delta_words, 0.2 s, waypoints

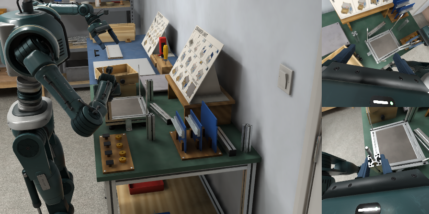R -254 664 1606, -14 64 75, 98 -1 19, 30. L -261 488 1887, 57 76 -32, -48 -1 -88, 110. Base. Camera 1641, -1 41 91, 100 2 0

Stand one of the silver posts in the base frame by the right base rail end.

R tipaway 0 open 24 L right 0 B500500500
